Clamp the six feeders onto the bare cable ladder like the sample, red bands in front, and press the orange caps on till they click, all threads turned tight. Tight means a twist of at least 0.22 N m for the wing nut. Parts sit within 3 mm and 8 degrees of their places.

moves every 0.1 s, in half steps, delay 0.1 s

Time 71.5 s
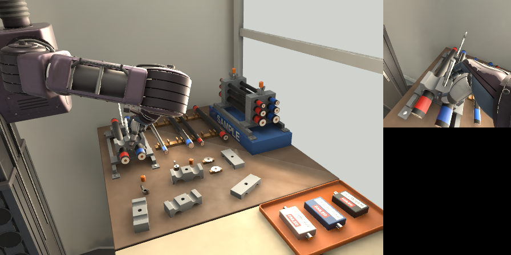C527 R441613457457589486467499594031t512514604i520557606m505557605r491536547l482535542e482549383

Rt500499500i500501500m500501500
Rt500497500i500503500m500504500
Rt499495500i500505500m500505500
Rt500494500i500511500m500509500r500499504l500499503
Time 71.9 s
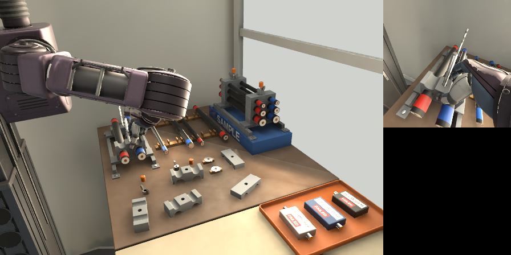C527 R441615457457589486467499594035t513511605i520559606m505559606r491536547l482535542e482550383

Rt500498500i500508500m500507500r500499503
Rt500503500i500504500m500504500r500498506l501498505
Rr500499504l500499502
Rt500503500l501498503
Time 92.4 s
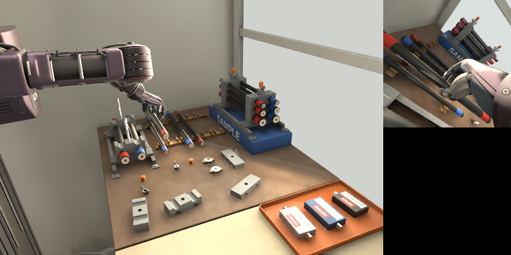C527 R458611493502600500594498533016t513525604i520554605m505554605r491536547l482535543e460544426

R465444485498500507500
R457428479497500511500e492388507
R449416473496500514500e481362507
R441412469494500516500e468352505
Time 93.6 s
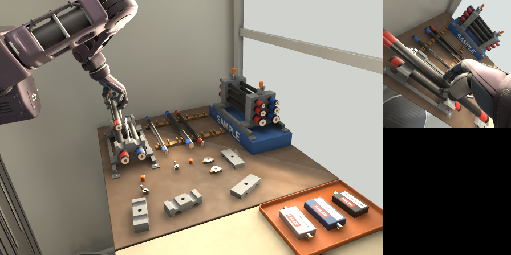C527 R426593477474596492591527531016t513525604i520554605m505555605r491536547l482535543e454509427

R498574501e518586505
R498550501e511558501
R498526501
R498510501
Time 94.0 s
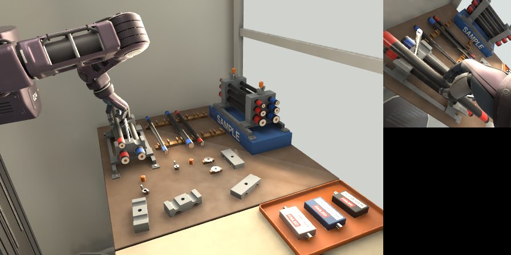C527 R426607477473596493591528532016t513525604i520554605m505555605r491536547l482535543e458527429

hold
hold
R496506501498500499500
R496516501496500499500e498524507
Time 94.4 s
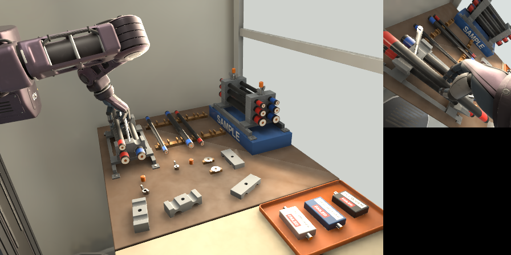C527 R426607477473596493591528532016t513525604i520554605m505555605r491536547l482535543e458528429

R496522501496498499500e499536504
R498522501t501514495i499491497m500493497e503538497
Rt500505499i500497499m500498499
R498506501t500499500i500501500m500501500
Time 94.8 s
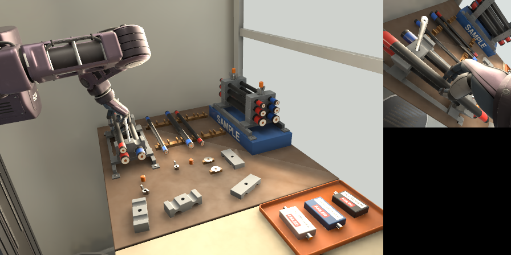C527 R426611478474596490591528532017t513525604i520554605m506555605r491536547l482535543e458534430

Rt500497500i500503500m500503500
Rt500495500i500505500m500505500
R498498501t500494500i500506500m500505500r500500501l500500501
Rt500496500i500503500m500503500r500499505l501498505
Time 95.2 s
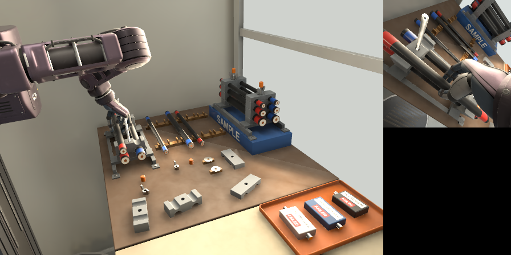C527 R426612478474596490591528532025t512521604i520558605m506559605r491536547l482535543e458535429

Rr500500504
Rr500499503l500499502
Rr500500502l500500501
Rl500500501
Rr500500502
Rl500500501
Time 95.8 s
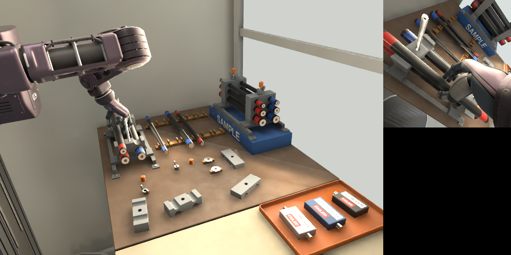C527 R426612478474596490591528532030t512518604i520561605m506561605r491535553l482533548e458534429

Rr500500502l501500501
Rl501500501
Rl501500501
R500500500r500499501l500500501
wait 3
R503482503499500498500
R513464509501500496500t500501500
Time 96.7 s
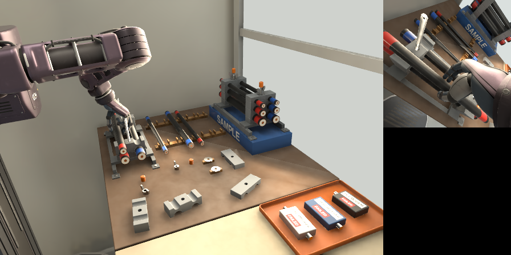C527 R426612477474596490591528532030t512518604i520561605m506561605r491534556l482533550e459534429

R538458524504500491500t501505499i500498499m500497499r500500499l500500499e499456496
R566464539506500484500t501500500i500500501m500499500r501500500l501500500e494456502
R588476552507500479500t500499500i500500501e495474504
R600486557508500477500t500498501m500501501
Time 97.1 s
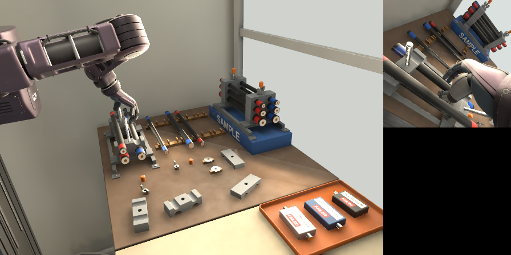C527 R436604483481598493592520532027t513520604i520560605m506559605r492534555l482533550e458528429

R602504558510500476500r499500500e504530499
R602518558511500474500i500500499r499500500e506556498
R598532557509500474500
R595542556509500474500
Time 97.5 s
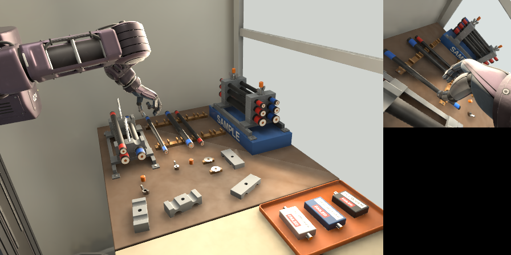C527 R456606494497600498594504533029t513518605i520560605m506560606r492533556l483533550e458531429

R588550552510500476500e492612500
R580552546508500479500e488628493
R563548530506502484500e482606497
R544534523505500488500e481562506
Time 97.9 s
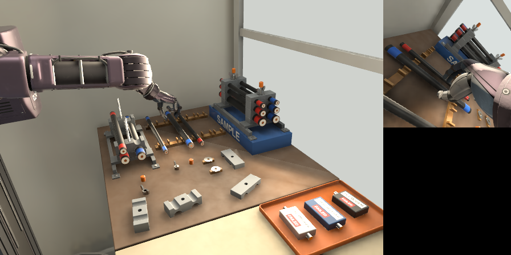C527 R473615504510599503594489533029t513518605i520560605m506560606r491534556l483533550e457549430

R518518513504500493500e488534501
hold
hold
R498500501
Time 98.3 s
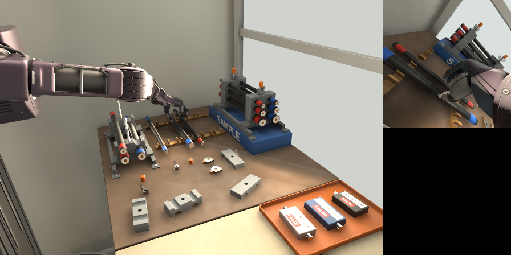C527 R477618506514599505593485533029t513518605i520560605m506560606r491534556l483533550e454558431

hold
hold
R496518499e495520497
R496536499499498498500e488542493
R498548499e482554495
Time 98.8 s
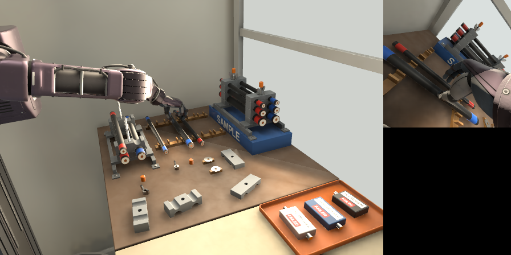C527 R477620506514599505593485533029t513518605i520560605m506560606r491534556l483533550e454559431

R500542500e480548497
R498528501
hold
hold
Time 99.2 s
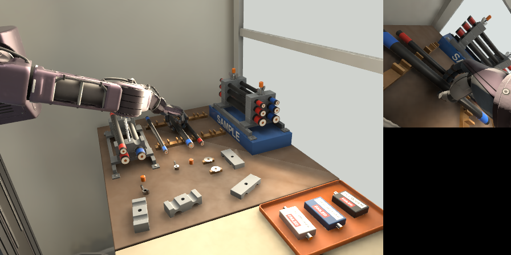C527 R477627506515599505593484533029t513518605i520560605m506560606r491534556l483533550e451567430

Rt500506500i500496501m500494500
hold
Ri500495500m500494500
Rt500500499i500493500m500494500
